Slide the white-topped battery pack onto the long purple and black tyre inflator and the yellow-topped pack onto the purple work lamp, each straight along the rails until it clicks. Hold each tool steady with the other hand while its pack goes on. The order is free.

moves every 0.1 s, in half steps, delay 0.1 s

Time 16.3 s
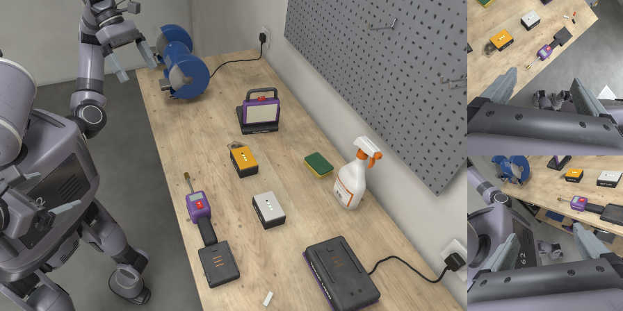C547 R415636351526559576585524453094e385662270 L439626443544580460447487416094e387633508

hold
R507506510499504498500 L504508498
R518516525498512495500 L508520494500502500500
R537532547496524491500 L517544490502506499500
R553548564497532488500 L528570485504510498500
R563562572497534488500 L537590481504514500500
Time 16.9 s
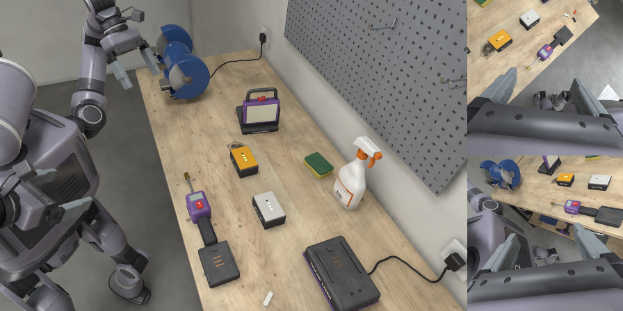C547 R420641358537559571579519442094e386662271 L442633442543581459445488417094e389636509

R566568569497532488500 L540596477503514501500
R568570564497528488500 L540596477504514500500
R567574562497526488500 L542596477504514498500
R568576559496524491500 L546594475504514498500
R569578557497522493500 L551592473504514498500
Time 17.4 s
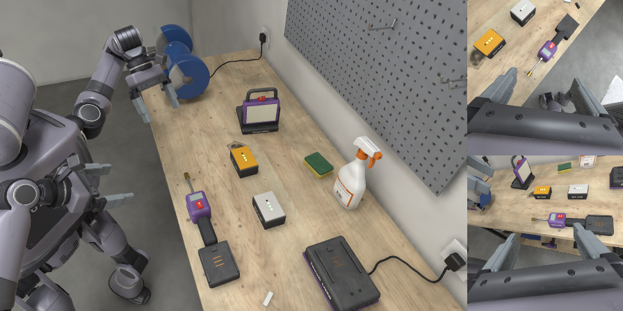C547 R437660375560556556563510423094e395661279 L453658436538582457435490425094e402649514

R568578555499522492500 L557586475504514500500
R568580553499520492500 L562584472504516500500
R569580552499520492500 L566580472504516498500
R569582550498518495500 L568578471504514498500
R569580550498518495500 L573572472504514500500
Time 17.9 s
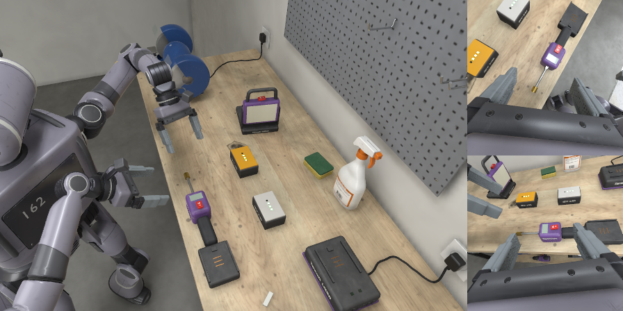C547 R455680389573553543549504413094e405669295 L469681429532584455425494434094e414656512

R568580548499518494500 L579566471504516500500
R561574543499516494500 L587560470504516498500
R547556531498512496500 L589554469505514498500
R529534520 L590548466505516498500
R512516508499502498500 L593544467505516498500
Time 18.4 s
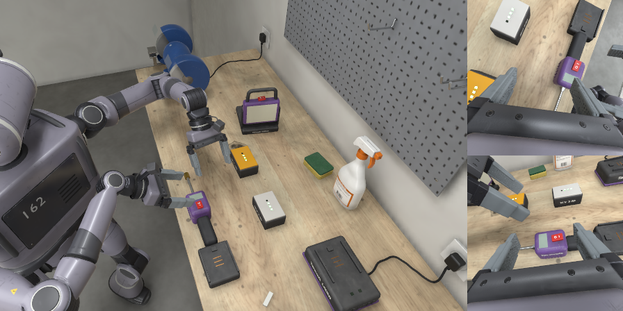C547 R470698400580550532537500407094e411678312 L490697420525585455416496446094e436677501

L597536467505516498500
L600528468506514499500
L602522467504514500500
L604518468504514498500
L591514474504512498500
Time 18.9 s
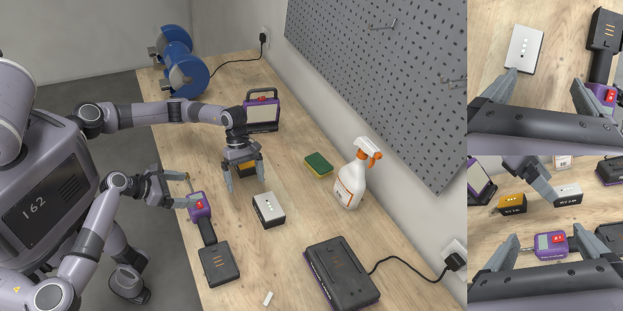C547 R471699401581550532537500407094e411679313 L516706411518587455409498459094e453687480

L571510481504510498500
L542506490
hold
hold
L502500504500500500500
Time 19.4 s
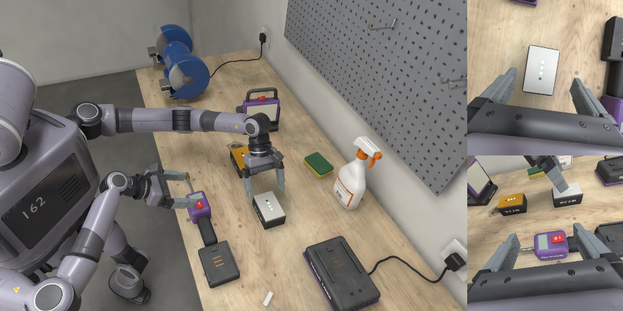C547 R471699401581550532537500407094e411679313 L528708408516588456406500465094e461685465

hold
hold
R503502501 L501502502
R511514504500502500500 L505516498
R520530506 L509534491500498500500
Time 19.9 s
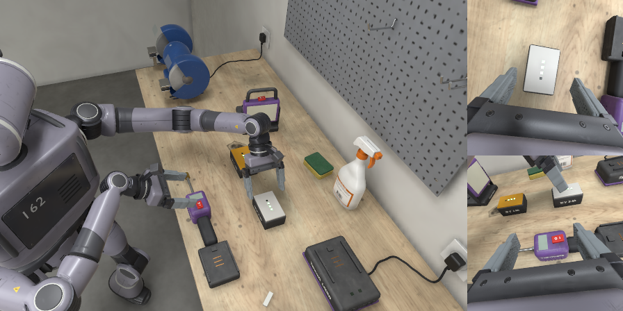C547 R471699401581550532537500407094e411679313 L528709408516588456406500465094e461685465

R530544508 L512552483
R535552510 L515562480499498498500
R532554512 L513558479
R526552510 L509548481
R520540506 L506534484
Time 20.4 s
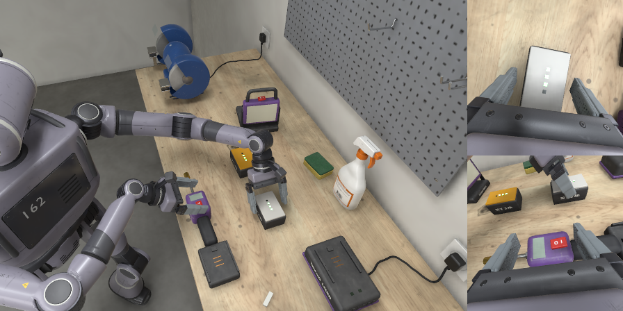C547 R479712403581550531536500407094e411685318 L532722403517588456407500464094e460689461

R513528505 L505524487
R506514504 L503512492
hold
hold
R500500500
R500500500500502500460 L500500500500500500460
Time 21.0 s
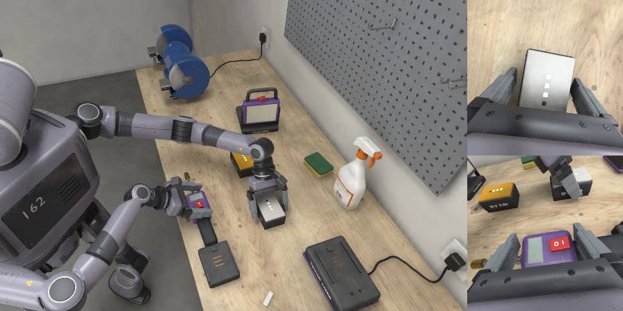C547 R481717404581550531536500407094e410688320 L532727401517588456407500464094e460691458

R500500500500502500460 L500500500500500500460
R500500500500500500460 L500500500500500500460
hold
R500500500500500500460 L500500500500500500460
R500500500500500500490 L500500500500500500490
R500500500500500500490 L500500500500500500490
R500500500500500500490 L500500500500500500490e502490505
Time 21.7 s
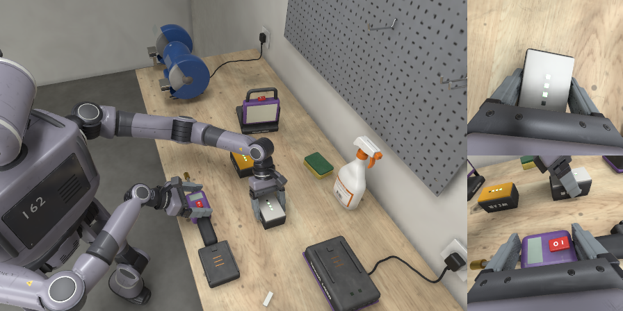C547 R481717404581550531536500407089e410688320 L532727401517588456407500464076e460691459

Le504478514
Le505472515
Le504472514
Le505472511
Le504472509
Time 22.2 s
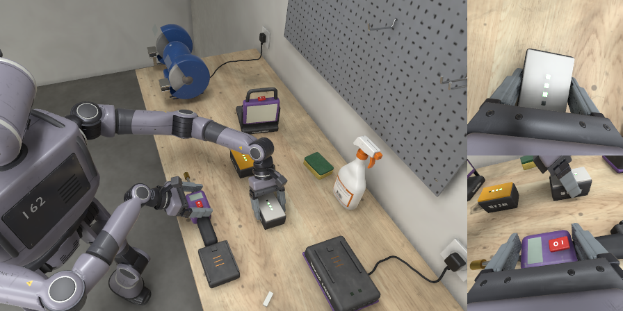C547 R481717404581550531536500407089e410688320 L532727401517588456407500464076e461686461

L498500501e504474509
Le505472506
L498490501503500501500e503476503
L500476500
L499454492
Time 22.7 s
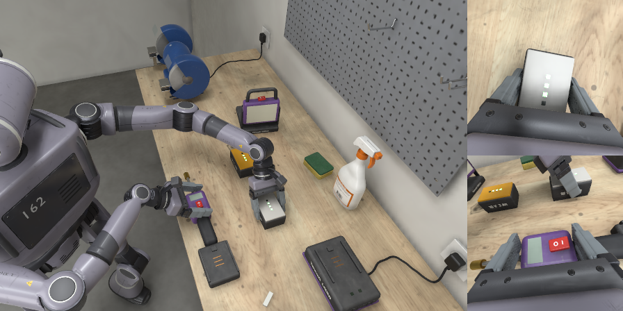C547 R481717404581550531536500407089e410689320 L532726401517588456407500464076e462680463

L493438479
L481434454
L470446428
L462460405
L459468400
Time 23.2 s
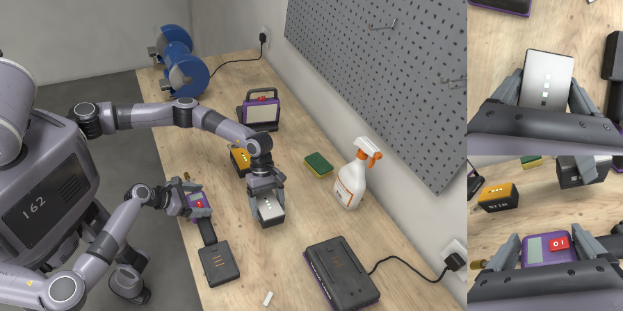C547 R481717404581550531536500407089e410688320 L529714392517588457407500464076e464674460

L458474396
L457480394
L459488394
L460494395
L458500396
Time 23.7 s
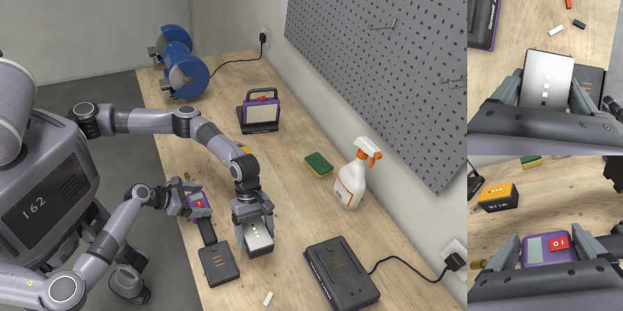C547 R481717404581550531536500407089e410688321 L519709365517589457407500464076e466671444

L455508395497500499500
L459514398
L459520400
L464518415500500500500e481492428
L476514441e484486446
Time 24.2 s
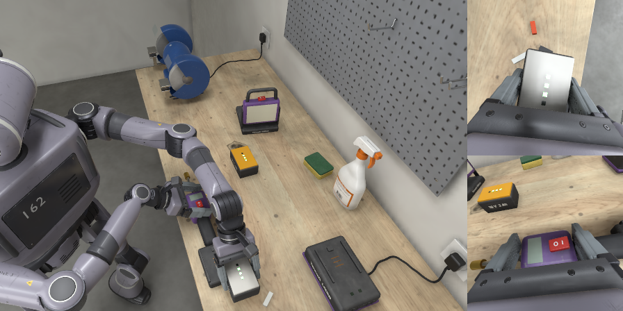C547 R481717404581550531536500407089e410688321 L508712337517588456407500464076e463672423

L490502472e492486473
Re501494497 L496500491
hold
hold
L498498501
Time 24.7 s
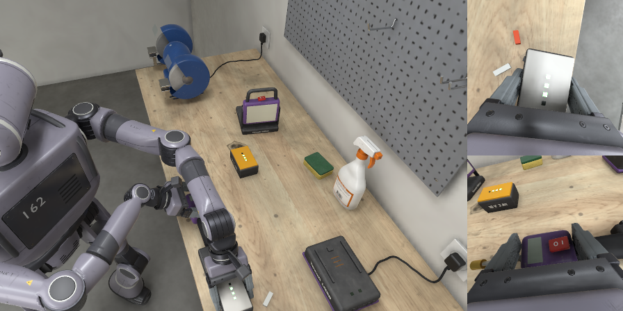C547 R481717404581550531536500407089e410688320 L505714329517588456407500464076e461669416

hold
L500498504500498500500
L499502512
L496506521
L492512530
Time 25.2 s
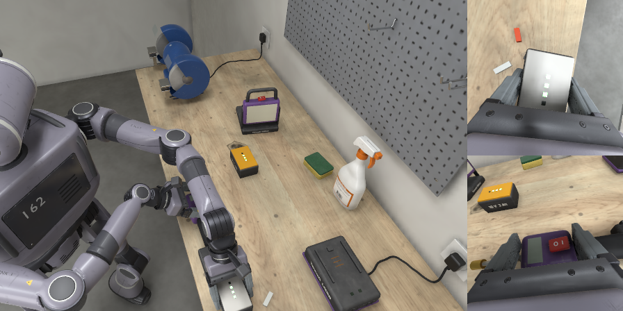C547 R481717404581550531536500407089e410688320 L505715330518588456407500463076e462670417

L490512535499498498500
L486512537
L483508540
L480506548
L480500553
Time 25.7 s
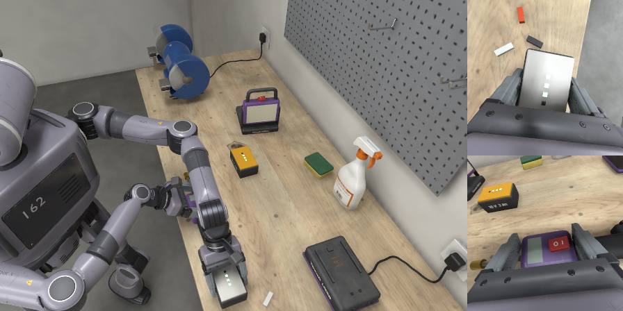C547 R481717404581550531536500407089e410688320 L501718340519588456408501462076e465671429

L479498556
L479498556
L479498551
L483498540
L490498526
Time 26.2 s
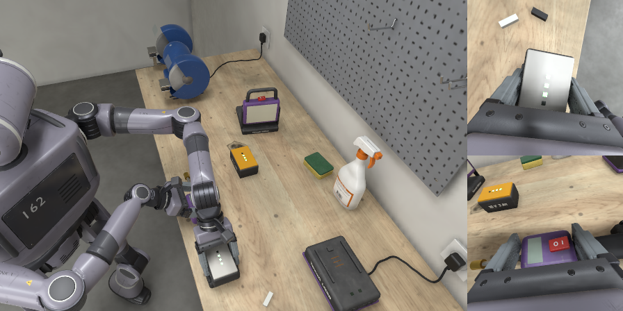C547 R481717404581550531536500407089e410688320 L496719353519588456408501462076e466672445

L494500516
L497508508
L499514503
L499522503
L499530503
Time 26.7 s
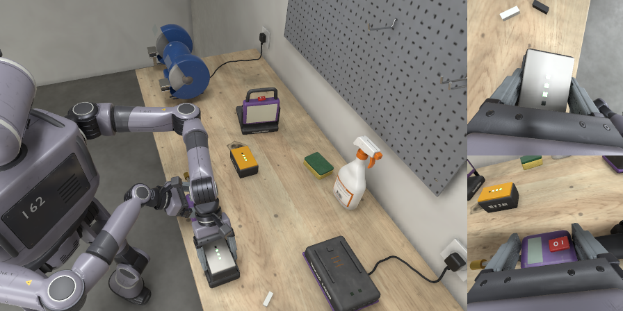C547 R481717404581550531536500407089e410688320 L495719356519588456408501462076e466672449

L499538503
L499544503
L499552503
L499554503
L499556503503500503500
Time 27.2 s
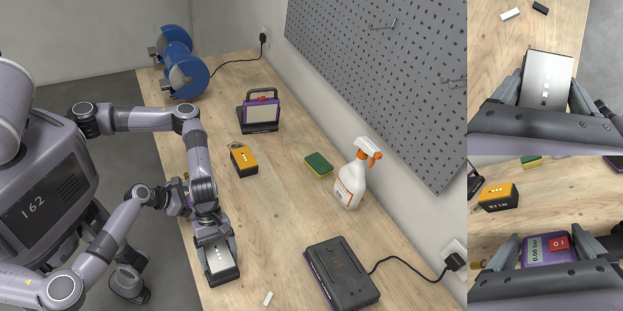C547 R481717404581550531536500407089e410688320 L495719356520587454408501462076e466672450

L499548503
L499536503
L499520503
L501506502
L500498500
L502496495
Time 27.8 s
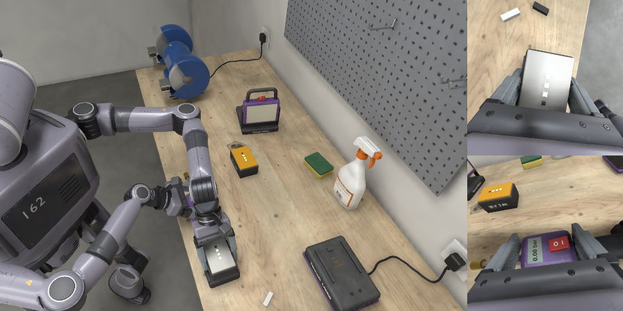C547 R481717404581550531536500407089e410688320 L495719356519587455408501462076e465672450

L502496490
L504496485
L503496488
L502496490
hold
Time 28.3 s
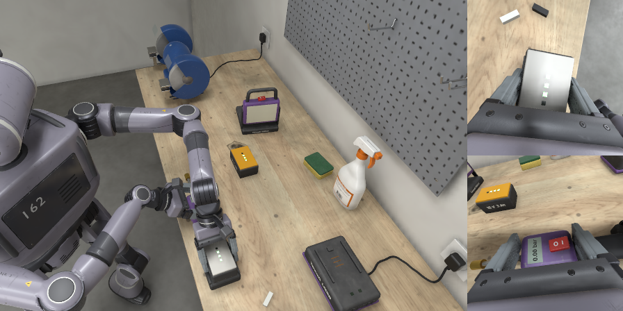C547 R482717403581550531536500407089e410688320 L496719355519587455407501462076e466672448

hold
L501500493503500501518
hold
hold
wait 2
L500500500
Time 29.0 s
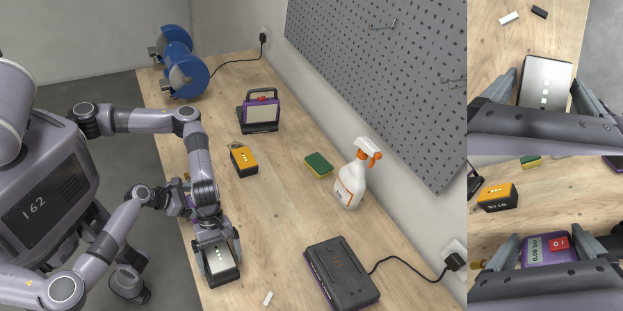C547 R481717404581550531536500407089e410688320 L496719354519588456407501462094e466672447

R500500500 L500496504500500500500
R504500494500500500500 L497486512
R506500493500502500500 L495468522
R505500491 L490448526
R499500494500500500500 L491438535500498500500
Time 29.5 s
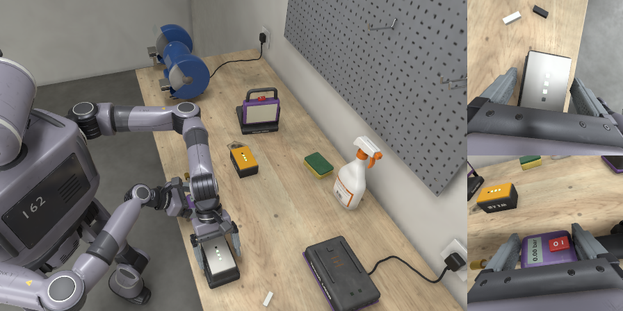C547 R482717403581550530535500406089e410688320 L495714357519588456407501462094e466671449

R490500498500496500500 L494436544500494500500
R477500504500490500500 L498444560501488502500
R459500512500482500500 L505454579502482504500
R449500518500476500500 L511464594502476504500
R452498519500478500500 L517472606502472504500
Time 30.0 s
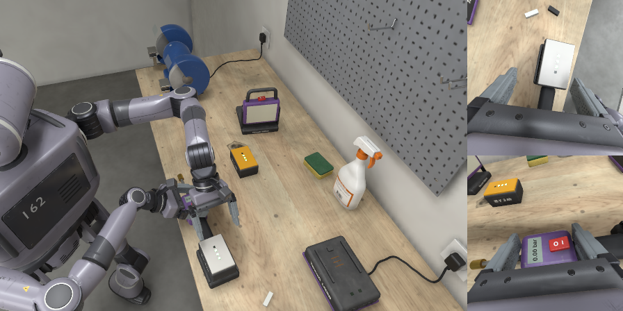C547 R476717404578550537543499410089e410688317 L494700372522588458412500453094e463664461

R467498515501486502500 L519476610504470505500
R483498510503492501500 L519478614504468505500
L518476613502468505500
R497498503 L519476614502468504500
L520478614504468505500
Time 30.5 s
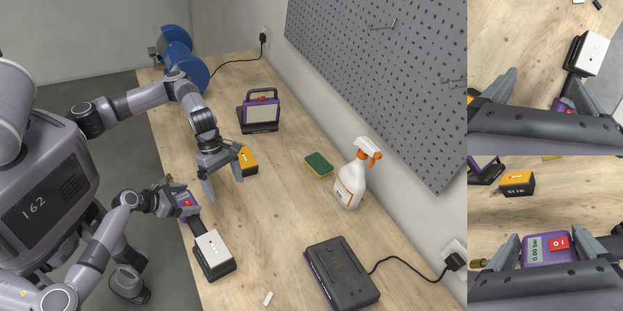C547 R471717406575550543550499414089e409688313 L499693402529590467429497430094e455663481

L519478614504468505500
L519476614504468505500
L519478614504470505500
L520476614502468504500
L519476614502468504500
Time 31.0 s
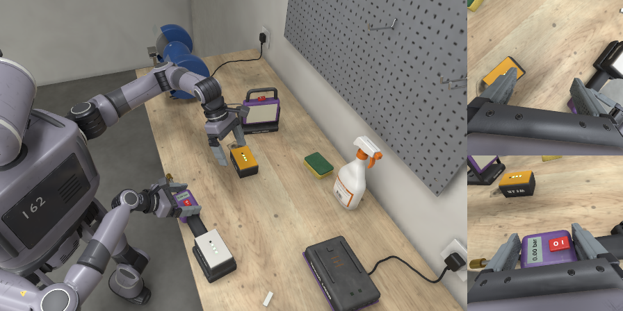C547 R471717406575550543551499414089e409688313 L503687432533592478451497413094e444663495

L519476614504468505500
L519476614504468505500
L517478615504468505500
L516478613503468503500
L518476613503468503500
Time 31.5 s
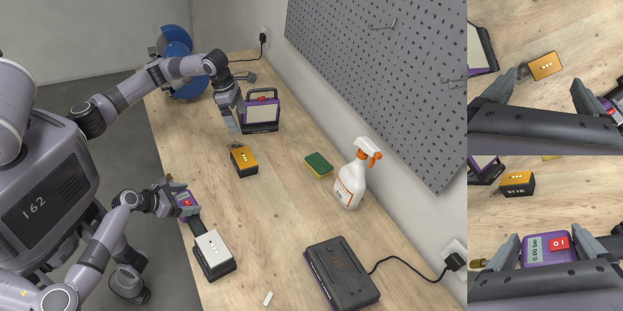C547 R471717406575550543550499414089e409688313 L507681462534593490479498402094e436664502

L517474615503468503500
L517474615504468505500
L516476613504468505500
L515478603503472503500e507484492
L512482580503478501500
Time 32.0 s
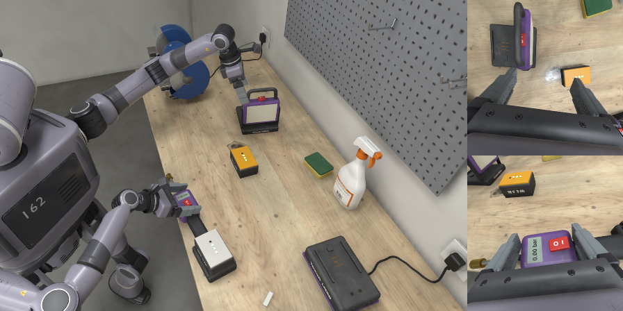C547 R471717406575550543550499414089e409688313 L511675492531595502507499400094e435663503

L509488553503486501500
L504496523
L502498505502498499500
hold
hold
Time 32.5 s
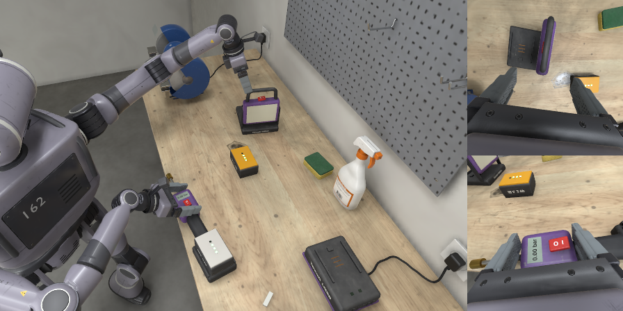C547 R471717406575550543550499414089e409688313 L512673502530595505516500401094e436661502

L499500498500500500500
L500502500500500500476
L503516501
L508532503
L513556505
L517572508497500499500
